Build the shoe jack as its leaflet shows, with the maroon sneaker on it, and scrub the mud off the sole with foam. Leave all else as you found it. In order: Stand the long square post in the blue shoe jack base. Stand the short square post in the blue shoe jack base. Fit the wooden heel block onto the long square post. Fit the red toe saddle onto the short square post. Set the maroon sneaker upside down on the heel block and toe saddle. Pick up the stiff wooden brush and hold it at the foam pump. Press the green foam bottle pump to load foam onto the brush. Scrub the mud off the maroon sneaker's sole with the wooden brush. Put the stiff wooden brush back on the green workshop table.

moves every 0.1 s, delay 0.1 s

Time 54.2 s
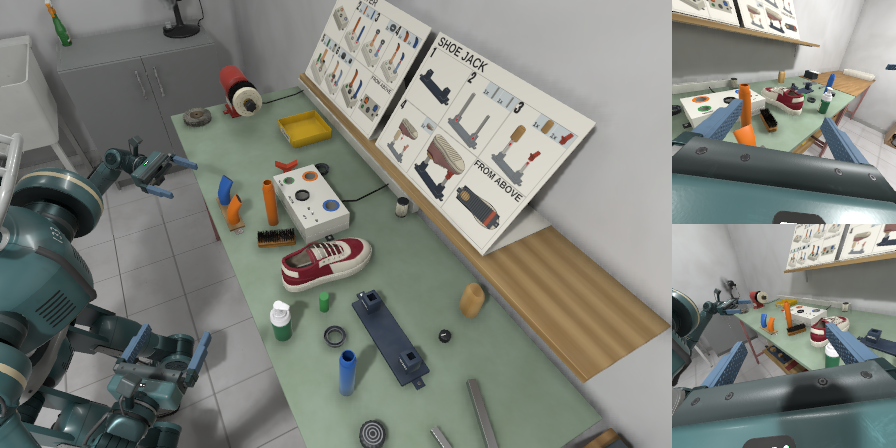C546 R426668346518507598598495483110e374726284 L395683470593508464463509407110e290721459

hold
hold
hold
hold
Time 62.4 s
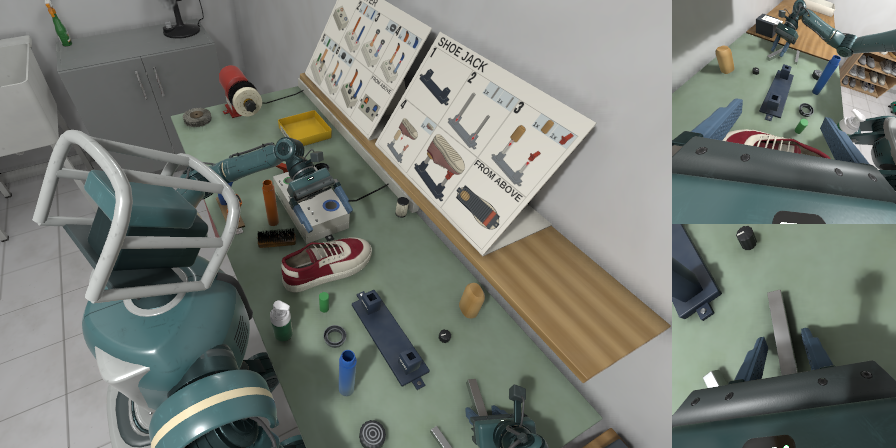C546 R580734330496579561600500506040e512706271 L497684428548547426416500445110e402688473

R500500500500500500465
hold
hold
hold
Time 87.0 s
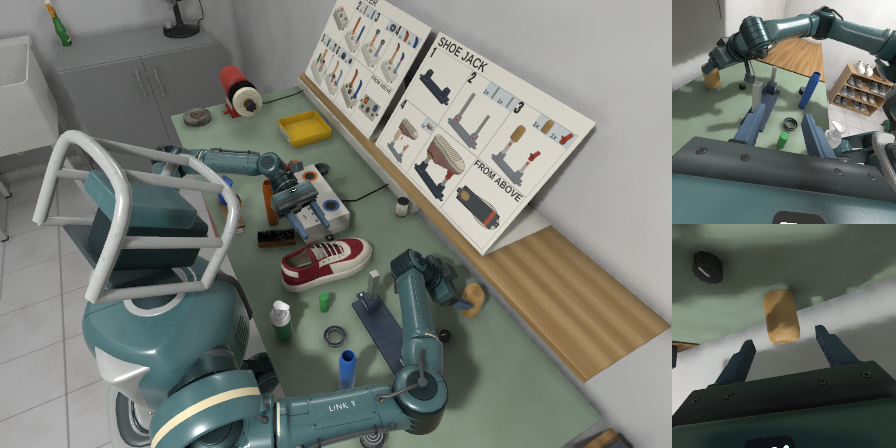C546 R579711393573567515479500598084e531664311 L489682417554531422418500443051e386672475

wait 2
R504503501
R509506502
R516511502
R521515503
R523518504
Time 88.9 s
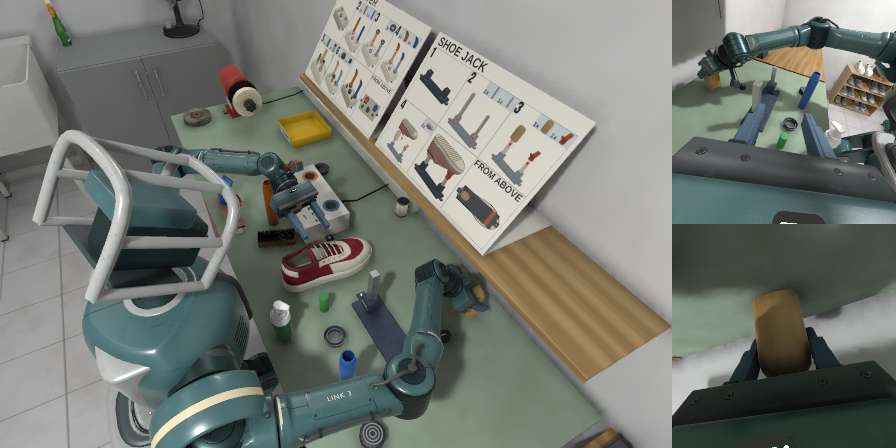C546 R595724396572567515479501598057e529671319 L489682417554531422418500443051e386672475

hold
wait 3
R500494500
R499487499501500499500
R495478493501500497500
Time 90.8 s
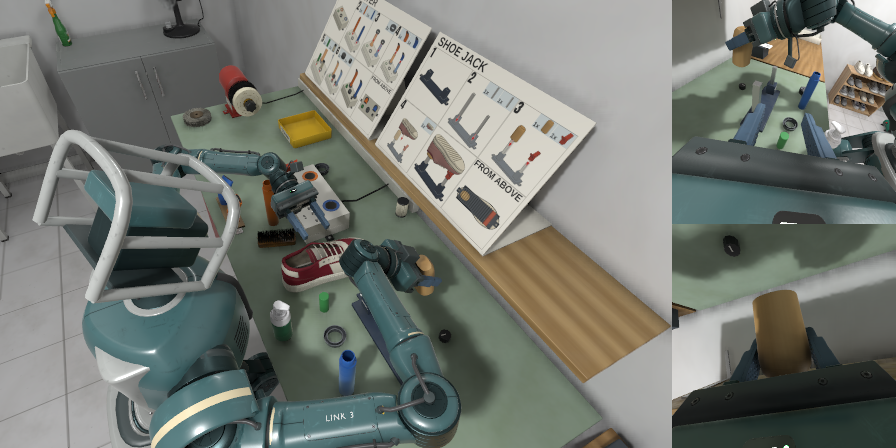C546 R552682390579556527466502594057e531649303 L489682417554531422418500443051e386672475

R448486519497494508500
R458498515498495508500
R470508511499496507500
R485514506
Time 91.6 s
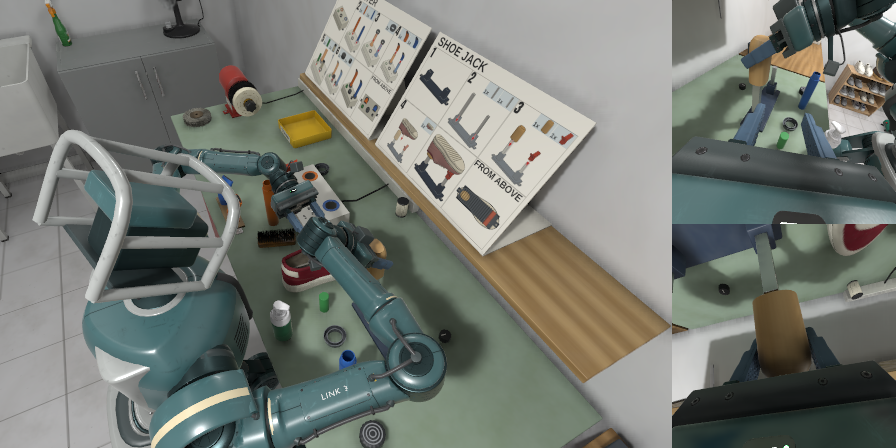C546 R527681399567567532457500590057e529646316 L489682417554531422418500443051e386672475

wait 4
R503501500499500501500
R505503500
R504506500
R501510500
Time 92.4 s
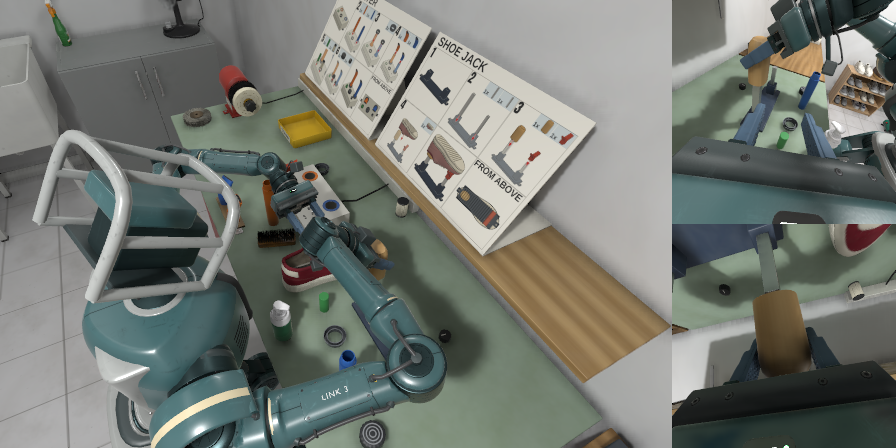C546 R529682399567568532457500590057e529647316 L489682417554531422418500443051e386672475

R499514500
R499517500
R500520500
R500522500
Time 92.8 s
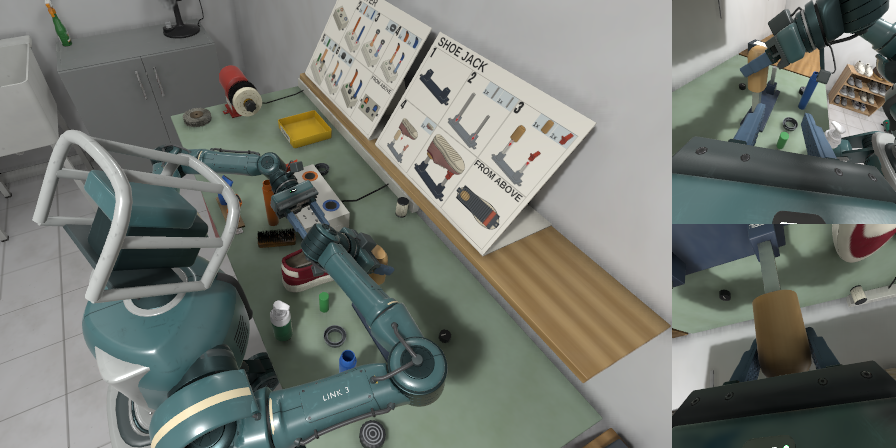C546 R529688399567568532457500590057e529650316 L489682417554531422418500443051e386672475

R500521500
R499518500
R499513500
R500509500
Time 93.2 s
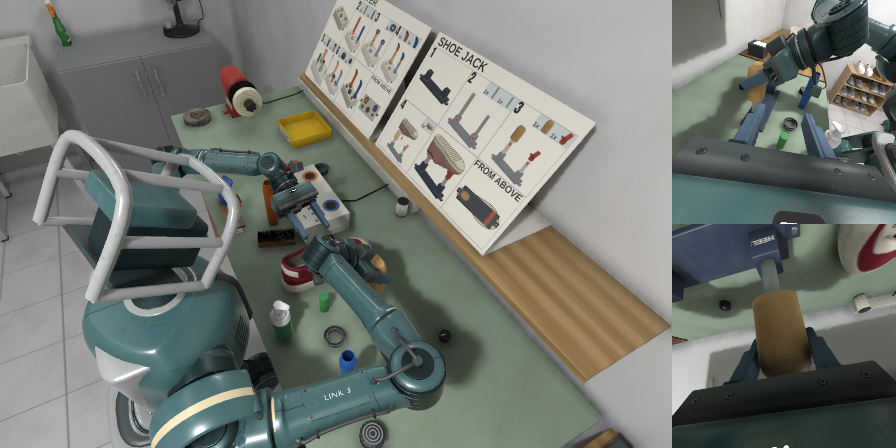C546 R529697398567568532457500590057e530654316 L489682417554531422418500443051e386672475

R500505500
hold
hold
R500504499500500501521 L502500506501499501500
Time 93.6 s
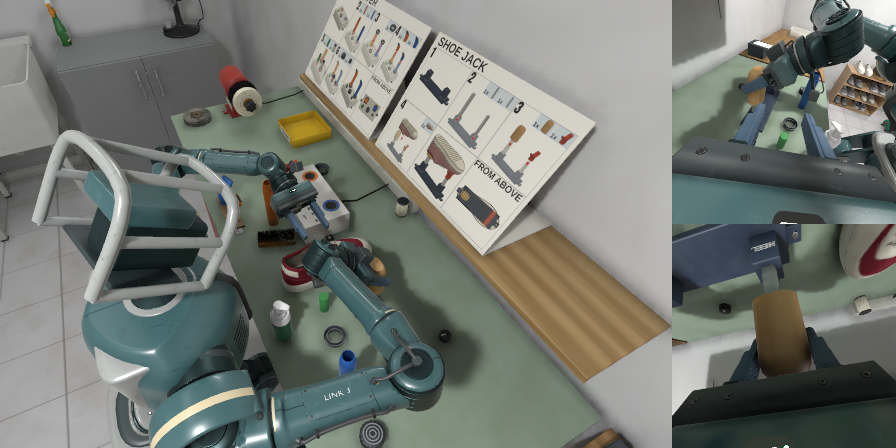C546 R529697399567567532457500590057e530655317 L489682417554531422418500443051e386672475

R500503499 L503500514501498501500
R497499498 L505500527502496502500
R492492496 L506501539502494503500
R486485493 L506501550503492504500
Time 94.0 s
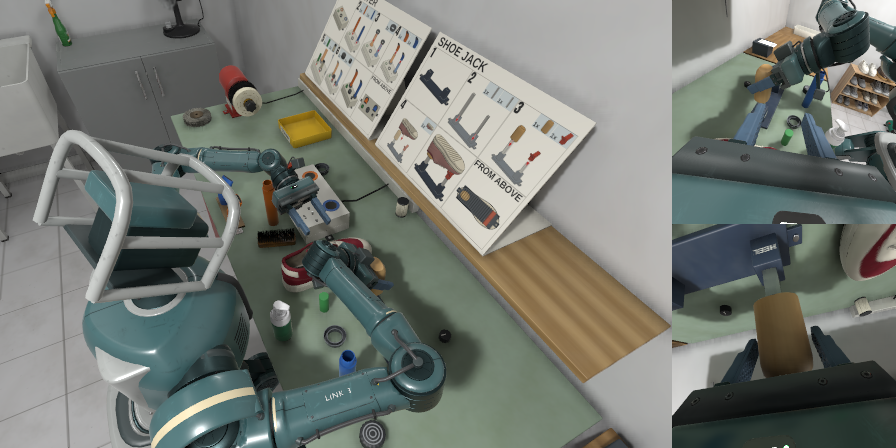C546 R528698398566568532457500590077e530655316 L490682423555533424419499441051e385671475

R482479491 L505502557503490505500
R480475488500500499500 L502504561503489506500
R483475484499500499500e497478497 L499505562504489506500
R492473477499499500500e499474482 L496507561504489506500
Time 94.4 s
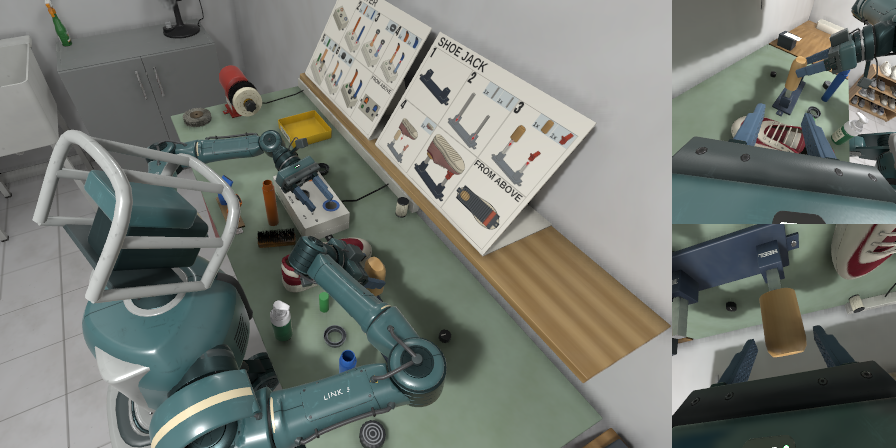C546 R520689394567567532457500590078e529648316 L492684449563542435430496429051e383668475

R502471469e501476467 L494508560504489506500
R512470461499499501500 L491509560503488506500
R518471457498498501500 L488510560503488506500
R524474455498498501500 L485512559504488507500
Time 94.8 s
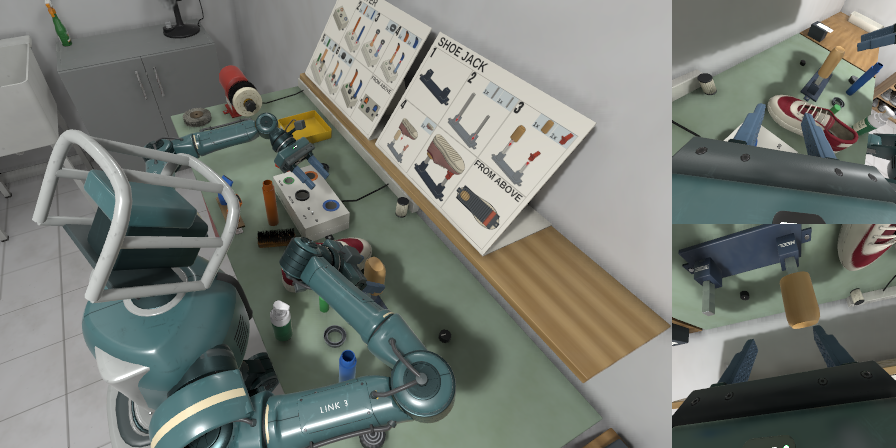C546 R522676380566568532455501589078e529640298 L489687475569550448443494418051e381667475

R529478455498499501500 L483514558504488507500
R534485456 L481515557503487507500
R538491459499500500500 L478517556503486507500
R543497462499500500500 L476518554504486508500
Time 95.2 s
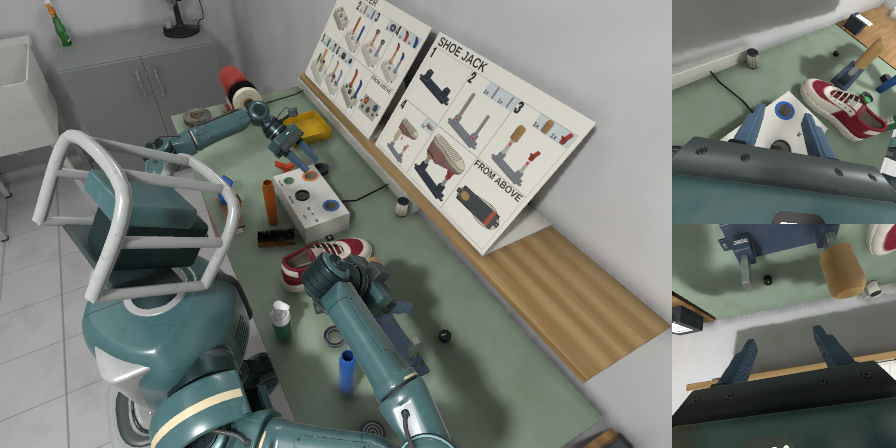C546 R534668361564570532453502588078e526643272 L481693499571559463459493409051e382667475

R545502465 L474520553504486509500
R541502470500502501500 L472522551503486509500
R534500475501502500500 L469525549503485509500
R523497482502502499500 L466527547504484510500
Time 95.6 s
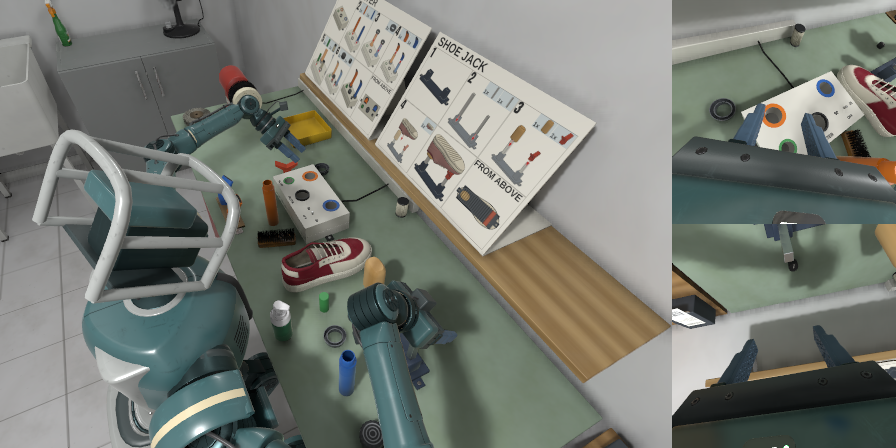C546 R551668347563571531454501589078e519650256 L469701521569570480479494403051e383668475

R513496487 L465528543504484510500
R505497494 L467527536504485509500
R502499498500501500500 L471524529503487508500
L479517519502490507500
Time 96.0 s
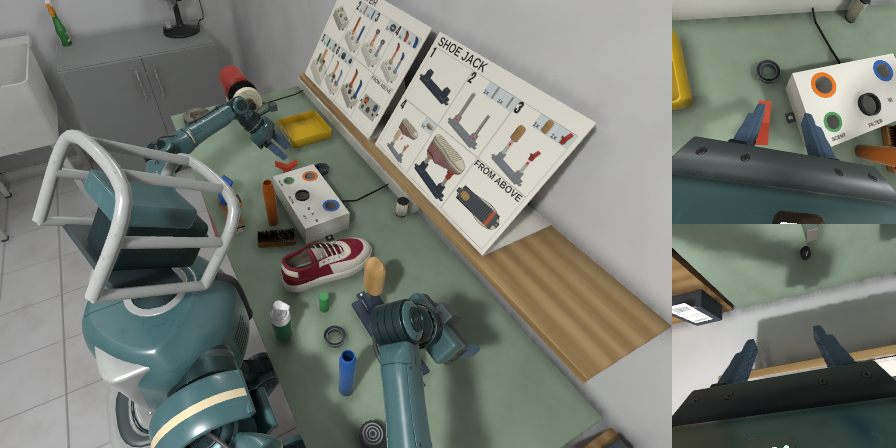C546 R556667342564570532455500589078e517651253 L455713538561579499501498400051e382668475

R500500500 L488511511501494504500
L494505505501497502500
hold
hold
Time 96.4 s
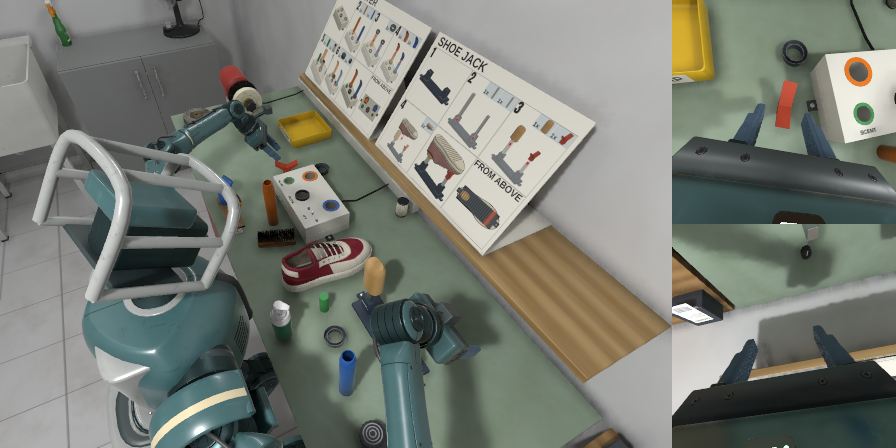C546 R556667342565570531456500590078e517651253 L450717542557582505509500400051e381668474

hold
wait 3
L502506499
L503514498
L508524498
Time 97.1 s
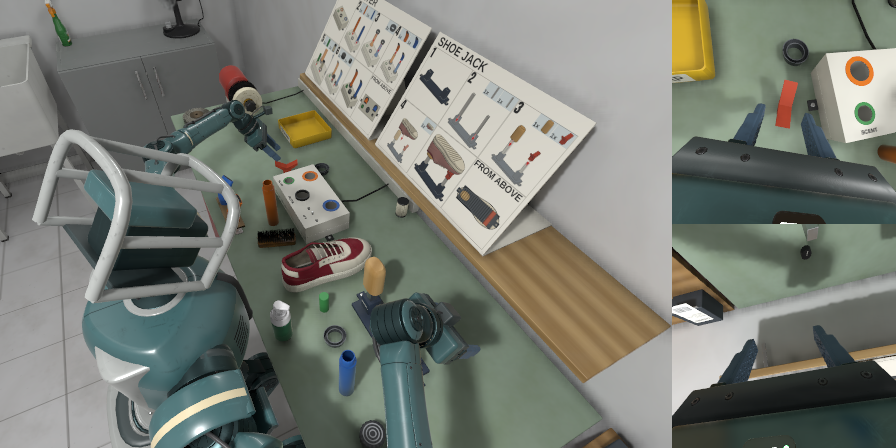C546 R556667342565570531456500590078e518651253 L451718542557582505509500400051e381669474

L511529498e508508501
L513528499e511508502
R500500500 L512521501
L510514502
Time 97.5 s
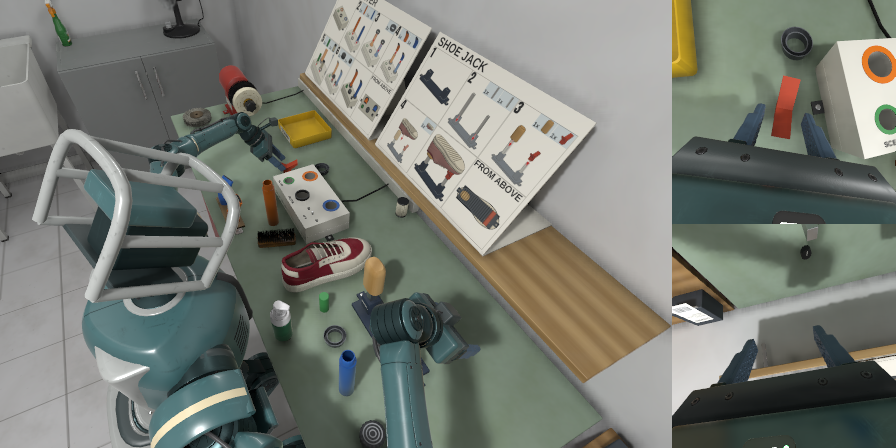C546 R556667342565570531456500590078e518651253 L455728541557582505508500400051e385671475

L507511501500499500460
L504506500500499500460
L501502500500500500460
L500500500500500500462
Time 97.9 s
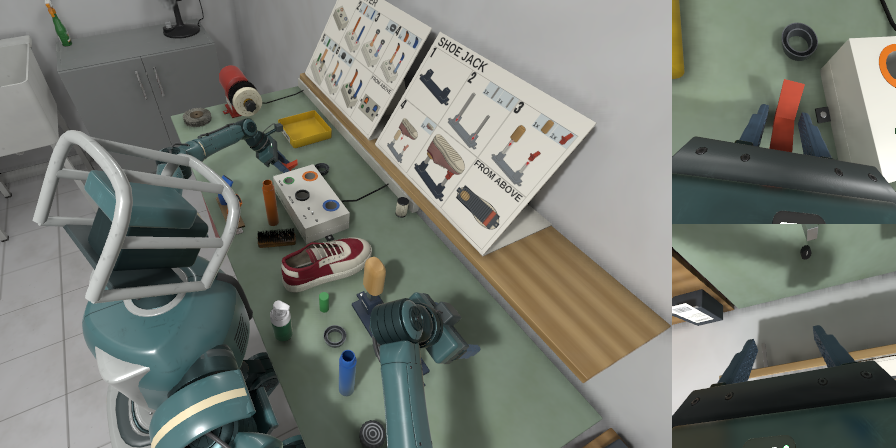C546 R556667342565570531456500590078e518651253 L458733541557582505509500400034e388674475

hold
hold
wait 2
L500493500
L500486500501501500500
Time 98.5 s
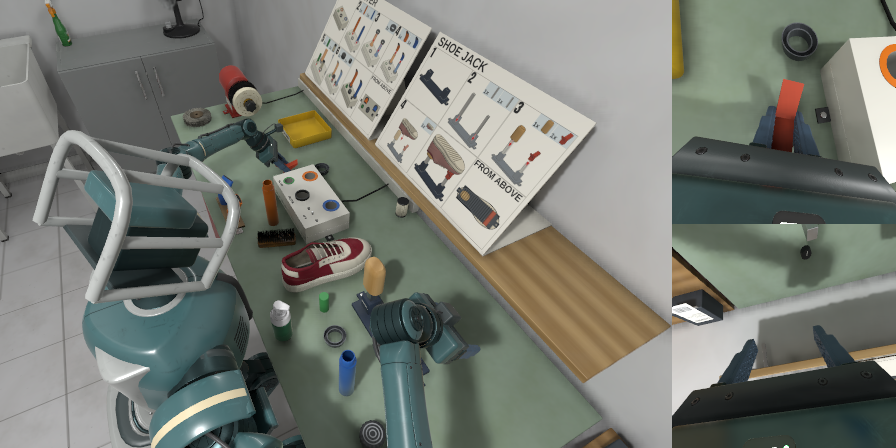C546 R556667342565570531456500590078e518651253 L458733541557582505509500400023e388674475

L502476498502505500500
L505471496504509500500
L510471494508514499500
L513473492511519499500
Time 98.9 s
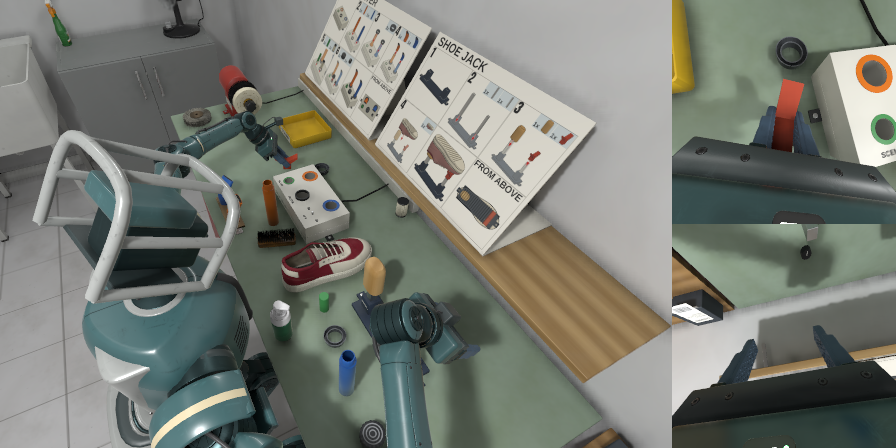C546 R556667342565570531456500590078e518651253 L459723540557582504500504400023e387671476

L514474490512523499500
L515473488513525499500
L515474487514525499500
L514476486514525499500
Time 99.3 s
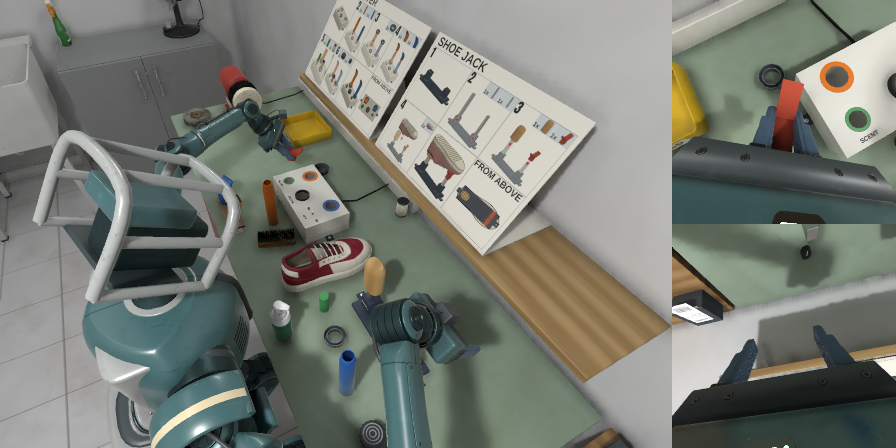C546 R556667342565570531456500590078e518651253 L465712536559581499468522408023e389670476

L513477485514525499500
L513478485514525498500
L512480485515524498500
L512481484515524498500
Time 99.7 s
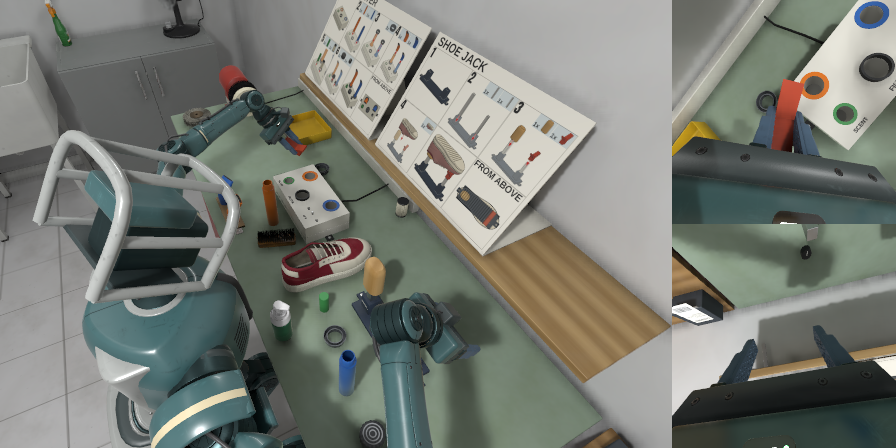C546 R556667342565570531456500590078e518651253 L471702530559580493439540432023e391669477

L512482483515524498500
L512483482515525498500
L511485482515525498500
L510486482515524499500
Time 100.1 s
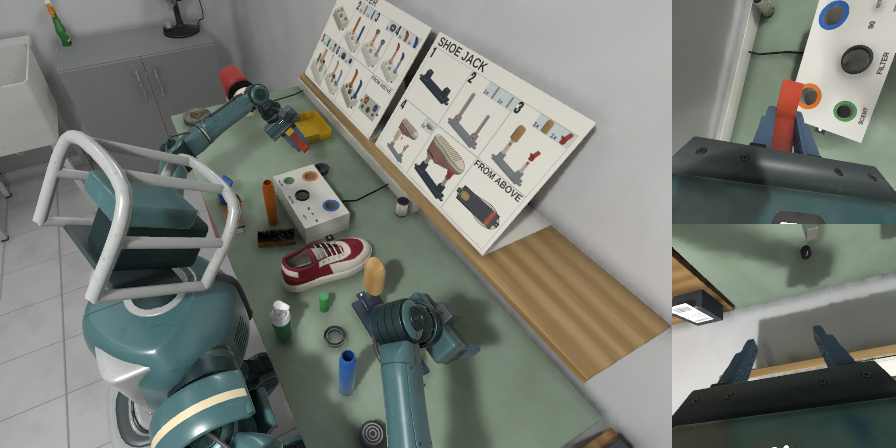C546 R556667342565570531456500590078e518651253 L475696524559580490423552462023e392669477

L509487482515524499500
L509487481515524498500e502495501
L509488480515524498500
L509489480515524498500
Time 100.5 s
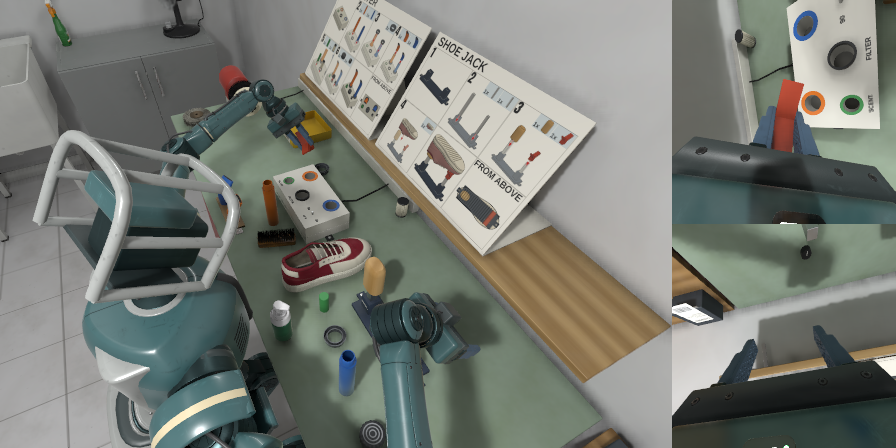C546 R556667342565570531456500590078e518651253 L480689515556582487419558509023e393667477

L509491479515524498500
L509491479515524497500
L508492479515524497500
L507492479515524498500
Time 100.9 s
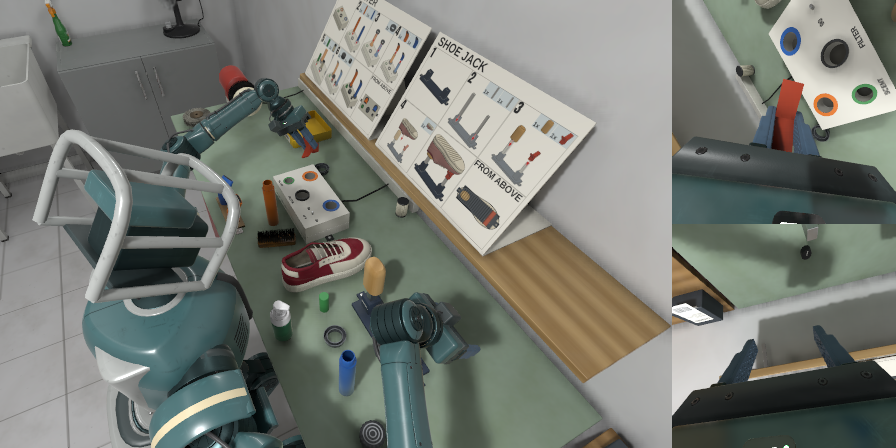C546 R556667342565570531456500590078e518651253 L483686507554583485429555543023e394667477

L507493478515524498500
L507494478515524498500
L507495478515524498500
L507495477516524498500
